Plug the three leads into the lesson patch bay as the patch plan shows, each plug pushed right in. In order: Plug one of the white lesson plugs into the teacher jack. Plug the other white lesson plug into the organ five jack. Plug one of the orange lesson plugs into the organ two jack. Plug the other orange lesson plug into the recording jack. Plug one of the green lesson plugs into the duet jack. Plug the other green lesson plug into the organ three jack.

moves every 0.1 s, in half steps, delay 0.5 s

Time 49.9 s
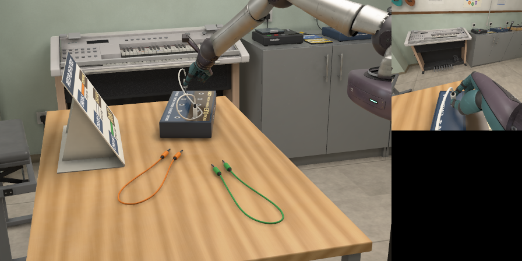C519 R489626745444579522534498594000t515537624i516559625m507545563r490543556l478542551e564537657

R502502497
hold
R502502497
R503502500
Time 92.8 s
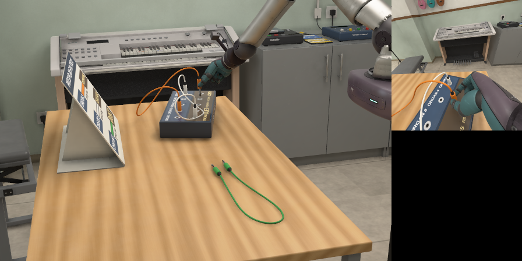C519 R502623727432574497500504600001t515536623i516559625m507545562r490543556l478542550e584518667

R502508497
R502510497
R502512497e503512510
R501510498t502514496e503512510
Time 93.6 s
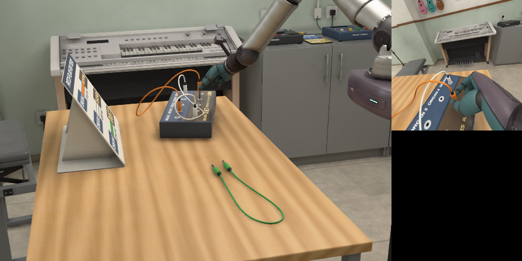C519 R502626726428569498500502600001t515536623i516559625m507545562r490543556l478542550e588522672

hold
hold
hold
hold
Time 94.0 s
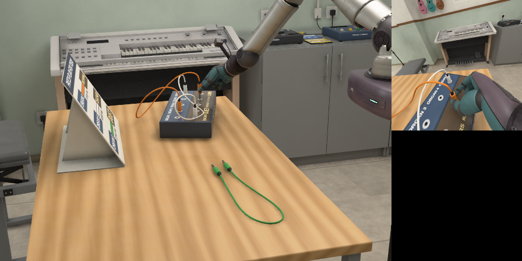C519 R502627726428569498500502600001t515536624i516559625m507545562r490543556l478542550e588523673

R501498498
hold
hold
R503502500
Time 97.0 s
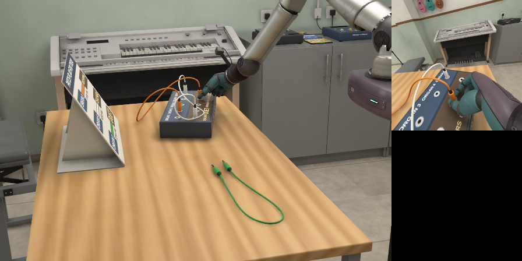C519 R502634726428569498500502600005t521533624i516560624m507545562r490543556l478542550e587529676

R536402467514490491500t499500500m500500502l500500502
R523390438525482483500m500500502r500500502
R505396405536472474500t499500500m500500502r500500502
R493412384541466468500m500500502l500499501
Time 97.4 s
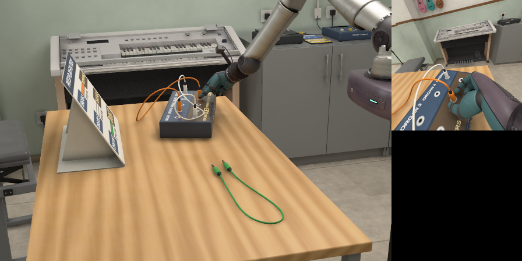C519 R505632726428569498500502600015t517527624i515569625m506544569r490542561l479540556e590525676

R485436368543464464500m500500502r500501501
R482458358544462463500m500500502
R482476354543460462500e465458381
R483486349543460462500l501500500e472468386
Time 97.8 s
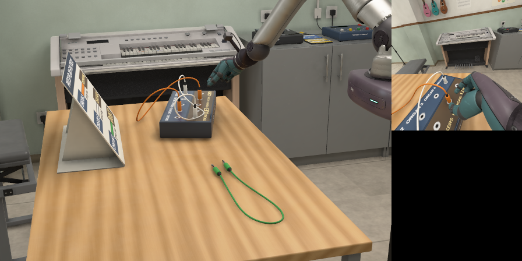C519 R511616720433574500493493599014t516526624i515567625m506544572r490539564l478540559e593508664

R486494349541460463500e475476391
R487502347541458463500
R490508347540458465500
R491514348540456465500
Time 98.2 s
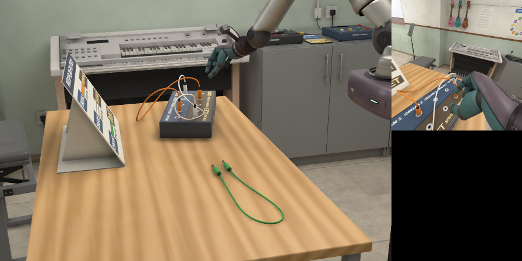C519 R509606697449586508468472591014t515526624i515567625m506543574r490540566l478539560e586496642

R496520349539456464500
R497526350539456464500
R502534351539456464500
R506540351540454465500
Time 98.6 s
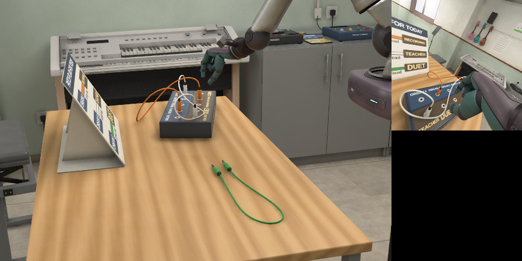C519 R506606672466592520440462571014t515526624i515567625m506543574r490540566l479539560e582493623

R508546355540454465500e482524413
R513550356541454468500e483530414
R514554357541454468500
R518558360541454471500
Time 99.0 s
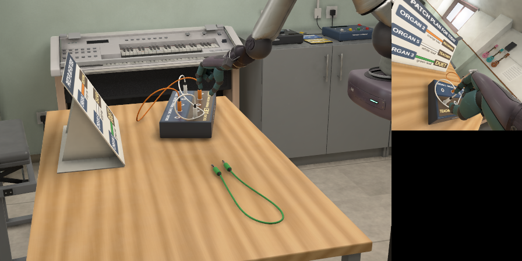C519 R506609646479591534417464543014t515526624i515567625m506543574r490540566l479539560e580493606

R519560371539456474500
R520562384535460476500
R516562406528466481500
R514564426523474485500
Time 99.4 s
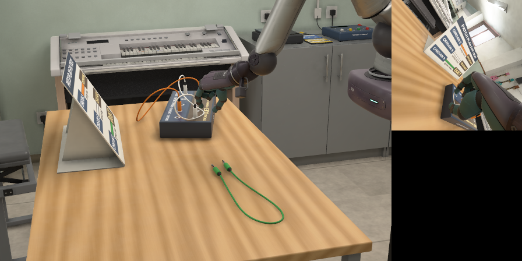C519 R507617621485585551403476511014t515526624i515567625m506543574r490540566l479539560e577498590

R511560454516484492500
R508556476508492496500
R503546492503496500500
R501536498
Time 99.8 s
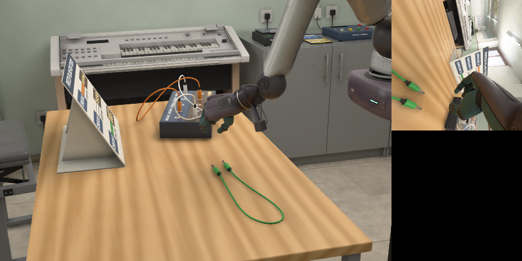C519 R510627600483574566402493482014t515526624i515567625m506543574r490540566l479539560e575507575

R502524501
R502514501
hold
hold
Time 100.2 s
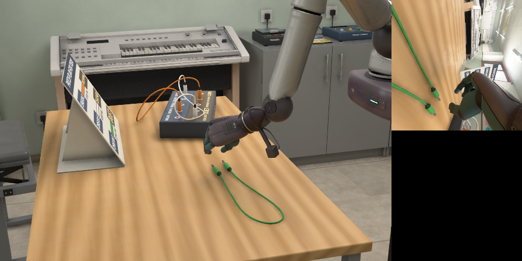C519 R511637592480568571404500473014t515526624i515567625m506543574r490540566l479539560e571516568

hold
hold
hold
R501500506
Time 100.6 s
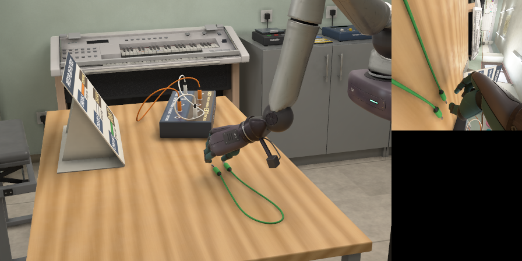C519 R511642591479568570404500472014t515526624i515567625m506543574r490540566l479539560e570519567

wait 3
R500498503
hold
hold
R502512504t500501500
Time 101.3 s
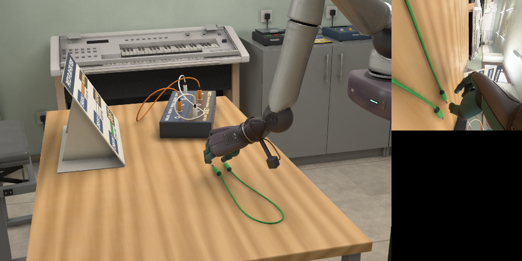C519 R511642592479568570404500472014t515526624i515567625m506543574r490540566l479539560e569519567

R502526504t500507499i500494499m500500498r500500499l500500499
R502536504t500501500i500499500m499500500r500500501l499500500
R502536504t501507499i501493499m500500499r500500499l500500499
R503530502t500501500i500499500m500500501r500500501l500500501
R502520501t501507498i501494498m500500499r500500498l501500499
R502510501t499497501i499503501m500500501r500500501l500500501
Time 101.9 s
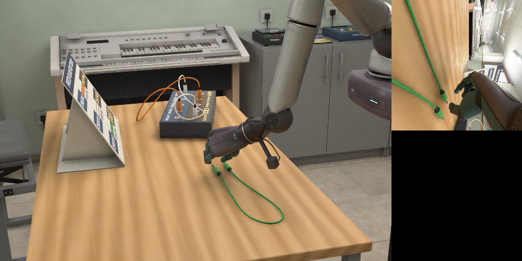C519 R511644592480568570404500472011t515528624i515566625m506543574r490540566l479539559e568520567

hold
Rt500495502
Rt500497501i499503501
Rt500498500
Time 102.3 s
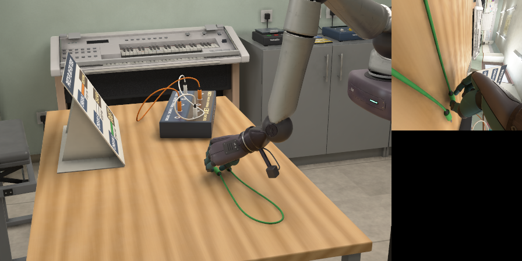C519 R511649592479568570404500472004t516533623i516561624m506543573r490540565l479539559e566525566

Rt501498500
Rt501505500i501495500
hold
Rt501506500i501493500
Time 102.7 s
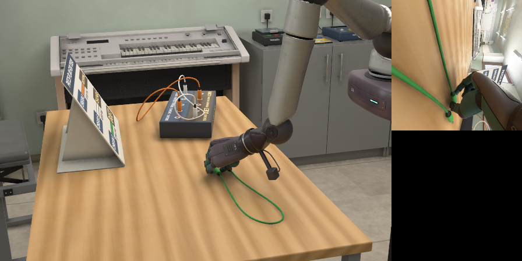C519 R511650592479568570404500472009t514529625i515564625m506543574r490540566l478539560e566526566

Rt500506500i501493500
Rt500505500i501492500
Rt501506498i502490497
Rt502520492i504478490m500500498r500500497l501500498
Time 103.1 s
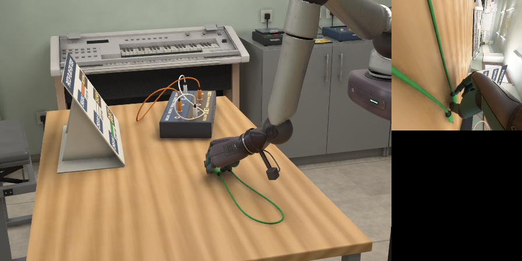C519 R511650592479568570404500472006t515532625i515563626m506543574r490540566l478539560e566526566

Rt504532485i507467482m500500497
Rt505536482i508464480m500500497r500500497l501500497
R503498502i508464480m500500497r500500497l501500497
R503492502m500500497r500500497
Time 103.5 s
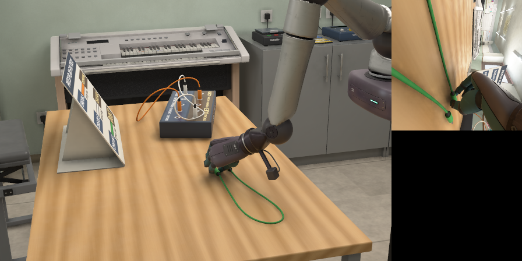C519 R511649592479568570404500472002t515535625i515559627m506543574r490540566l478539560e566526566

R502478504m500500497r500500497l500500498
R500460507497502500500t504528487i506470485m500500497r500500497l500500498
R493438520494508505500t503520492i504478491m500500497l500500498
R485422538489518509500t502516494i503481493m500500497r500501497l500501498
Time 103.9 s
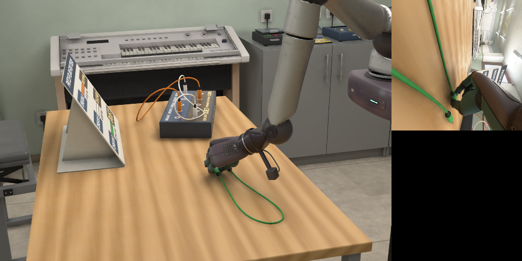C519 R511650592479568570404500472000t515536624i516558626m506544571r490540563l479539557e566526566

R475410566478532516500t502517494m500500497l500501498
R464406587470544520500m500500497
R462410601467550525500m500501498r499501499l500501499
R461414605466552530500
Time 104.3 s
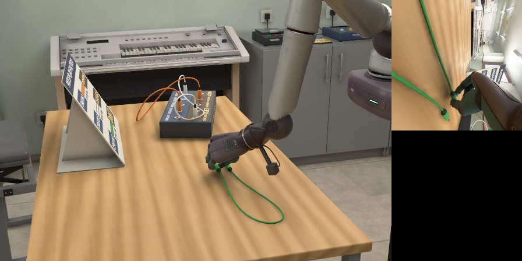C519 R511644593480569570404499473000t515536624i516558626m506544567r491540559l479539554e568520568

R464420607467550533500
R465424610467550533500i503482493r500502499l500501499
R466430611467550533500
R468432613465548534500
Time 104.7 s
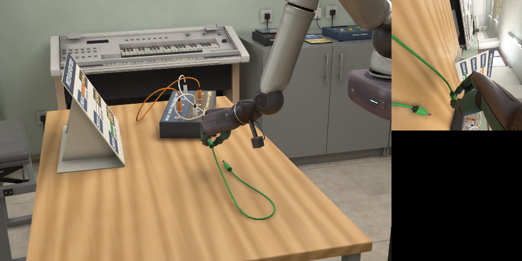C519 R506629605487577562401486497001t515535624i516558626m507544563r490541557l479540552e571508578

R469436614466548537500
R471440615467546538500
R474448617467546538500
R475452620467546538500
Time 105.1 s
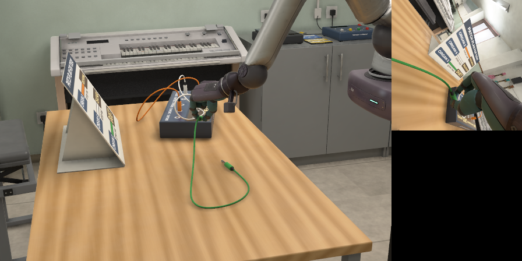C519 R500616623488586549409470530001t515535624i516558626m507545563r490543556l478542551e574501589

R478462622465546539500
R480470624465546539500
R481480625465544539500
R483486626465544539500
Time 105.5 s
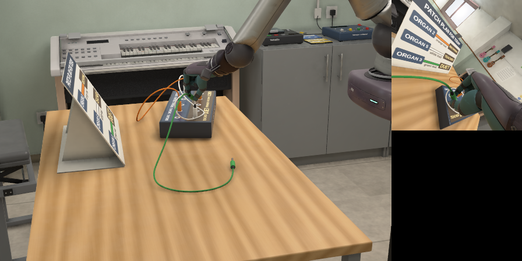C519 R494606642480591535430462560001t515535624i516558626m507545563r490543556l478542551e576497599

R486494628465542539500
R488502629463542540500
R489514631463542540500
R489522628465540541500
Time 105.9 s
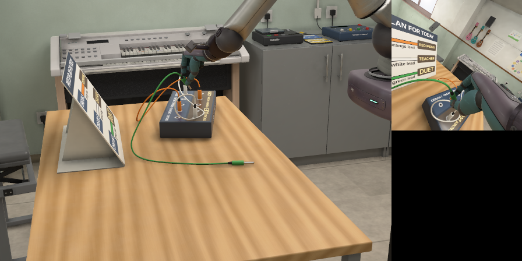C519 R489601663467592523459464584001t515535624i516558626m507545563r490543556l478542551e574498609

R493538619466538540500t503522492i504478491
R495554605468532534500t504525490i505475489
R499566583474526526500t504528487i505472486
R501570560480520518500t505531485i506469483
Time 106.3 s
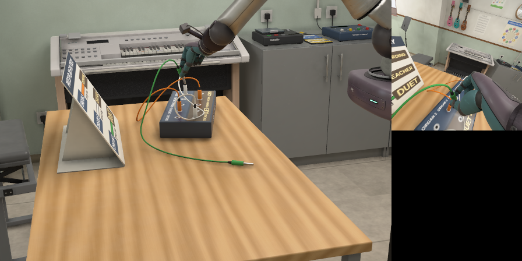C519 R486601685451586514489478597001t515535624i516558626m507545563r490543556l478542551e571502620

R503566534487512511500t505534483i507466481
R503558517t504528488i505473487m500500499
R504546505498502503500t503520493i503480492m500501498r500501499
R503534502t503518494i503483494m500500499r500500499
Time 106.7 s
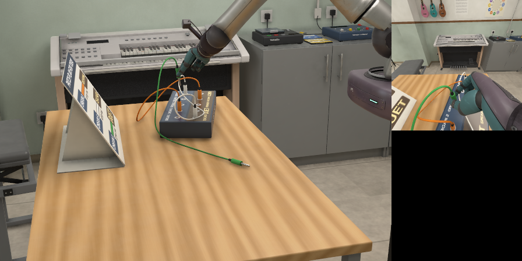C519 R484609704436577510512497599001t515536624i516558626m507545563r490543556l478542551e566511632

R503522500
R501512498i503482493
R502506497
hold
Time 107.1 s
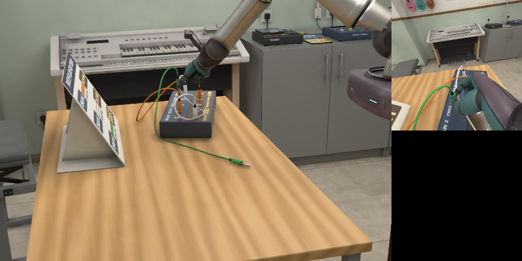C519 R484620709433574509517504598001t515535624i516558626m507545562r490543556l478542551e562519637

hold
hold
R503498500
hold
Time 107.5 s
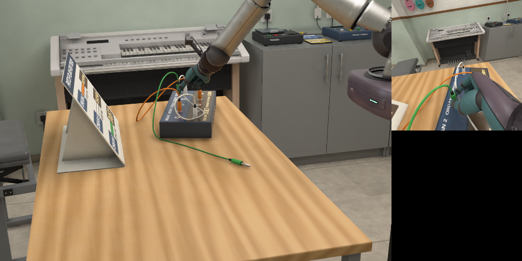C519 R484623709433574509517504598001t515535625i516558626m507545562r490543555l478542550e561521639

R504498498
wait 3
R504498498
R507500500502500501500
R510502500505500504500
R513502502506500505500
R513504499506500505500
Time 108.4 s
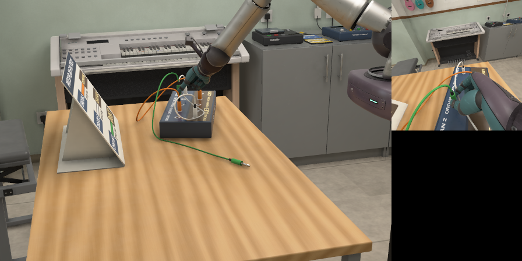C519 R484623709433574509517504598001t515535625i516558626m507545562r490543555l478542550e561521639

R510504500505500504500t502518493i504480492r500500501
R506508499
R503510500
R503512500
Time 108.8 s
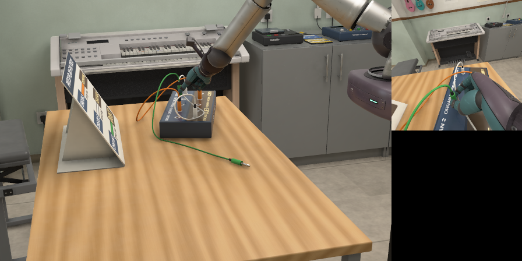C519 R485624709432573510517502598001t515535625i516558626m507545562r490543555l478542550e562521640

R503512500
R503510500
R503498500t505518494i499479492m500500501
Rt505521492i499477490
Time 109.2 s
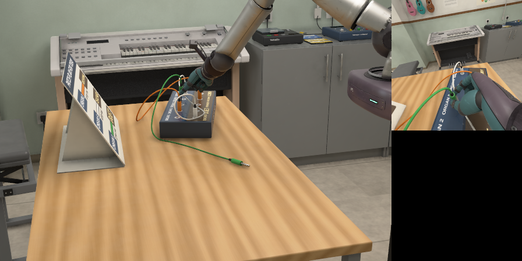C519 R486625709431572512517500598001t513536624i520558626m507545562r490543556l478542551e562522642

Ri497478490
R501496498
hold
hold
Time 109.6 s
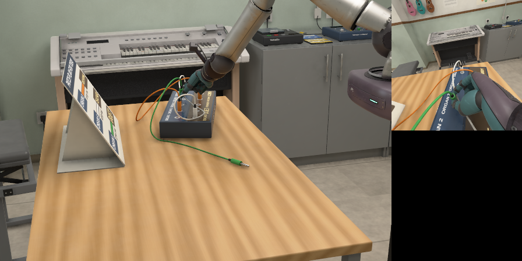C519 R486627709431571512517500598000t512536624i523557626m507545562r490543556l478542551e562522642

Rt509518495i501481492
R504496498t509517495i501482492
R504492498t510520494i503480492
R503492500496500499500t510522493
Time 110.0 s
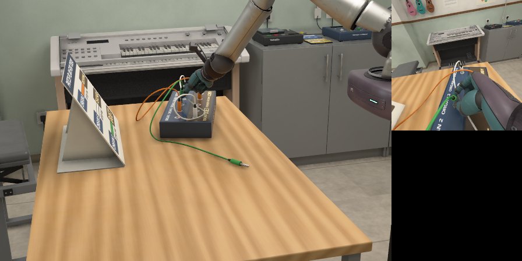C519 R486626709431571512517500598000t507537623i518556626m507545563r490543556l478542551e562522642

R502492501490500497500t510520494i503482493
R500492503485500497500
R500494503484498495500
R502496501484498495500e495498486
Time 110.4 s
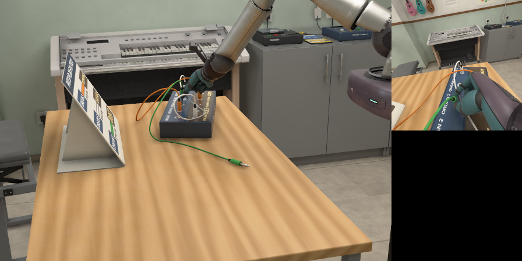C519 R486626709431572512517500598000t507535624i516555626m507545563r490543556l478542551e562522642

R502494501484498495500
R502494501485498497500
R500494500485498497500e521492532
R500498503485500497500
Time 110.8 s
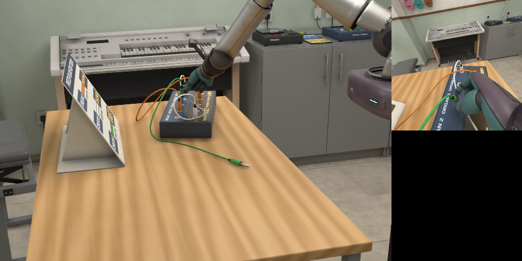C519 R486625709433574506517507598000t508535624i516556626m507545563r490543556l478542551e562521641

R500498503484498495500
R502496501484498495500
R500494503484498495500
R502496501484498495500
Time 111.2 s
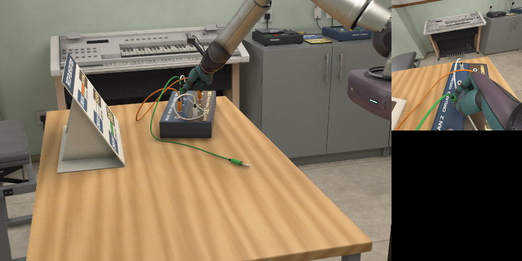C519 R486625709434575499516516597000t508535624i516556626m507545563r490543556l478542551e563520641

R502496501484498495500
R502496501482498497500
R502496501482498497500
R502500501487498498500
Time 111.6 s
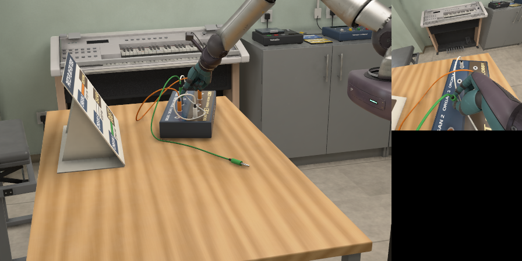C519 R485625710436577491517525595000t508535624i516556626m507545563r490543556l478542551e572519655

R502504501
R501510498
R501512498
R501512498
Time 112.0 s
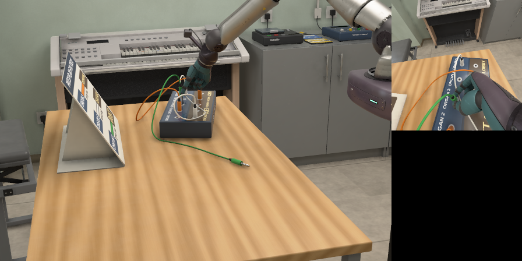C519 R485624710438577483517534593000t508535624i516556626m507545563r490543556l478542551e579522665

R504496498t508524491i504476489
Rt508525491i504475489
hold
hold
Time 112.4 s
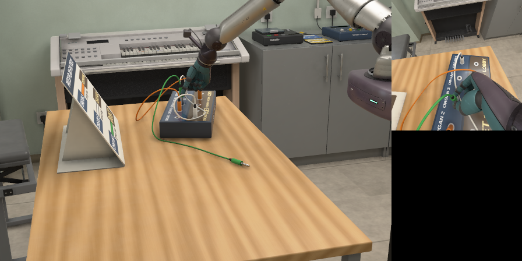C519 R485626710439576480516537592001t509535624i516556626m507545563r490543556l478542551e580524668

Rt508525491
hold
Rt508520494i503481492m500500499r499500499
hold
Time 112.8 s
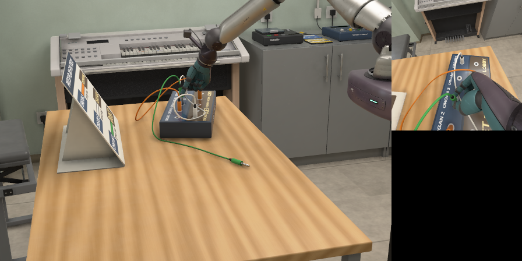C519 R485626710439577480516537592000t509535624i517556626m507545563r490543556l478542551e581524668

R503492500i500480492
R501488498t507518494i496482492
R503488500503502502500
R502492497506502505500
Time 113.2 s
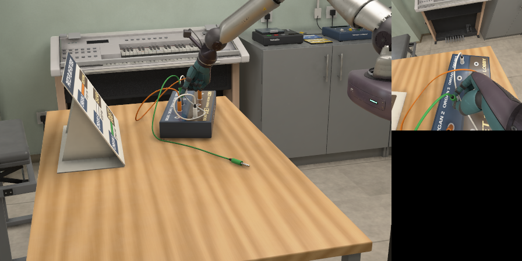C519 R485625710439577480516537592000t509536624i519556627m507545563r490543556l478542551e581524668

R504496495510504507500
R505498496511504508500
R504498498512504511500
R504498498512504511500
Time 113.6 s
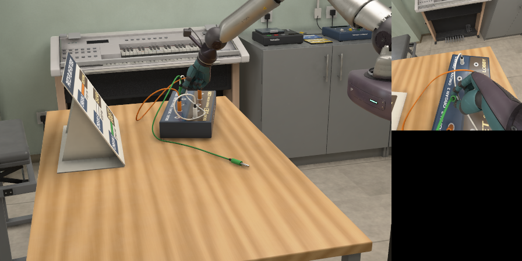C519 R485624710439576480516536592000t506539623i521556627m507545562r489543555l478542550e581523668

R504500498512504511500
R504498498511504508500
R502498497508502506500
R502502497
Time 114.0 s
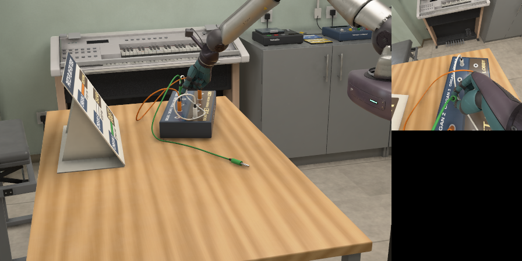C519 R485624710435575487517531593000t506539623i521556627m507545562r489543555l478542550e577520661

R503508500
R503512500
R503512500
R501512498
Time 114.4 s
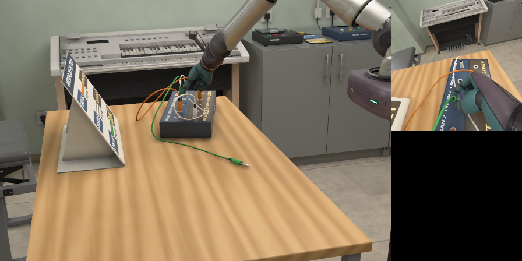C519 R485624710431572492517526595000t506539623i521556627m507545562r489543555l478542550e568519649

R503498500t510518494i499479491m500500501
R503496500t511521493i500477490
hold
hold
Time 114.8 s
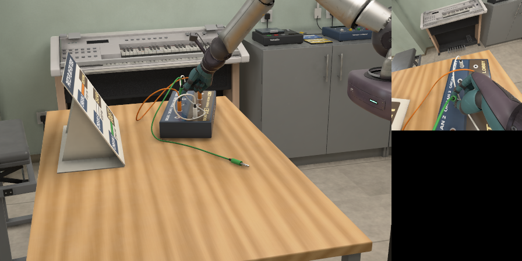C519 R485626710430571493517526595000t506538623i521556627m507545562r489543555l478542550e565520646

Rt512524492
hold
Rt513526491i505476489
Rt513530488i506471486
